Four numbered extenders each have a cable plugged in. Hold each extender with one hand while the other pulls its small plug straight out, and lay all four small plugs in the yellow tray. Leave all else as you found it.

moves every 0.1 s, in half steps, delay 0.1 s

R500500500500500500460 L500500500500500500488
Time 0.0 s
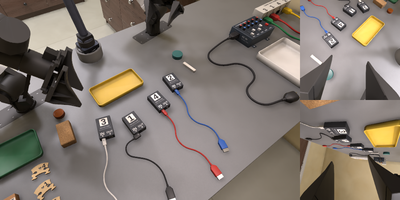C554 R452607328579561502483520596075 L507595396475572435406500535075

R500498500505500502460 L503500496501502497500
R501496502511502503470 L507502492502504492500
R504494500520506508500 L509504486505508484500
R509492495529510512500 L507502476504514478500
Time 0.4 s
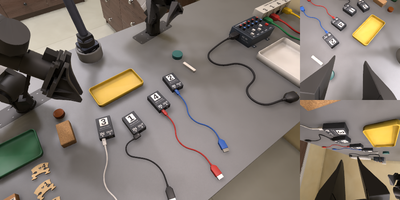C554 R452607328577564506484510598032 L507596394477575438408505540063

R511492487540516520500 L504502464505524470500
R513492482549520524500 L499506455506532465500
R518492474557526526500 L493508449505540459500
R523494467562532528500 L488510443507550453500
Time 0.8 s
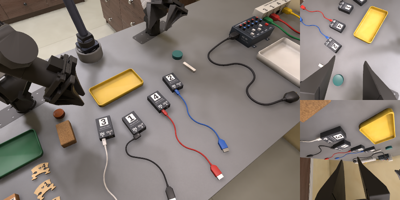C554 R455607324567572518501476597032 L506598387481582447425522562063

R528490463564536527500 L484510436505556450500
R531488461563536525500 L480514429505558450500
R531488456563538525500 L476518425505560450500
R531490452564540522500 L474520421506562452500
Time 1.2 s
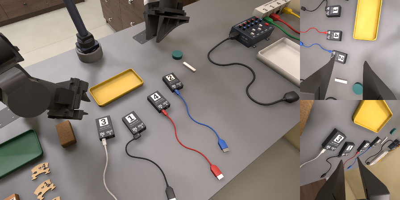C554 R460605317560574531526445579032 L502601376489589456460536584063

R531490447566542522500 L472520418503562451500
R534490441568542521500 L470520414501562452500
R535494438564542518500 L464520411499562451500
R533500435560540515500 L458522404499562451500
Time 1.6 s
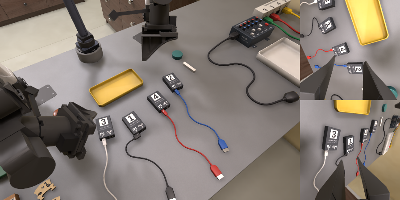C554 R466604306561566544553425539032 L496605360501592461510539592063

R526504438555536514500 L453522403496562450500
R522506443544530510500 L450524402496562450500
R515506456533522507500 L445526405493562449500
R510506468522516504500 L442528404492560450500
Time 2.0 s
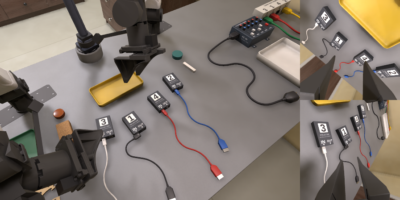C554 R471605295566556550564423502032 L485610340516587454563527573063

R505506479 L436528410491556453500
R502504487 L433528413491552457500
L433526425492544464500
L438522440492536468500
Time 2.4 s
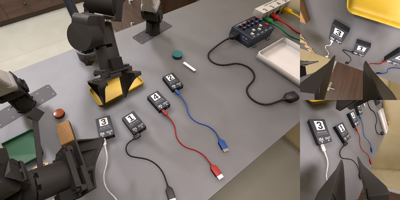C554 R471606294566555550565424499032 L475615326521580444586512550063

L446518454493530474500
L454516461494524480500
L463514470495516487500
L474512480496510493500
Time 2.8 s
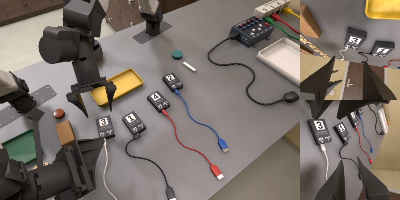C554 R471606294566555550565424499032 L466617319522575438594502535063

L483508489
hold
hold
L497504495501502497500
L508512498504502498500
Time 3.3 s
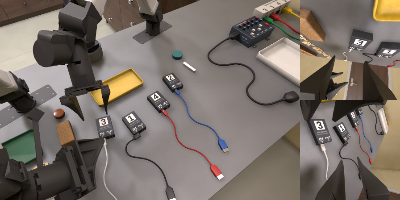C554 R471606294566555550565424499032 L465618318521574437594501533063

L517524502509500500500
L522540504512500501500
L526554502
L522562499
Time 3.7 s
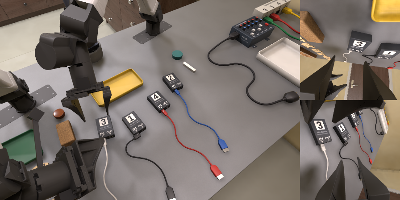C554 R471606294566555550565424499032 L468622318521577439594500533063

L515564499
L509556504505500497500
L506546508506500499460
L506532506506500499460
